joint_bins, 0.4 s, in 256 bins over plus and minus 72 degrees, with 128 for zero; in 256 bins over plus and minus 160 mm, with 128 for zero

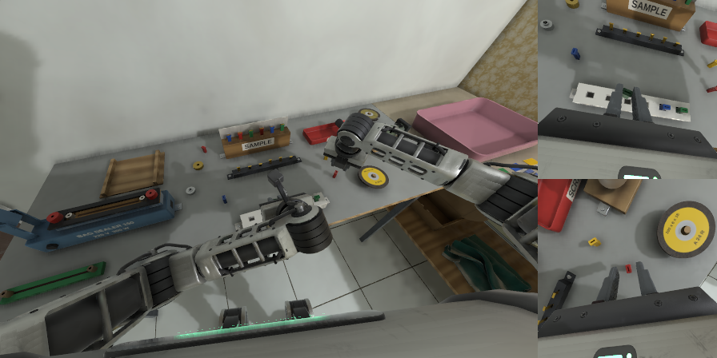R joints 48 47 -61 99 40 -87 -98, 498 -289 68, 30 -23 -92, -61 -79 0, 31. L joints 28 -3 -76 105 -20 -111 -102, 367 -53 93, 69 15 -71, 20 -98 -1, 17. Torso joints 431. Base. Head -6 52. Camera 115 -8 517, 61 -6 -79, -10 -99 0

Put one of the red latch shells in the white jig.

128 128 128 128 128 128 128 72 127 125 127 123 127 129 130 0 128 128 128 128 128 128
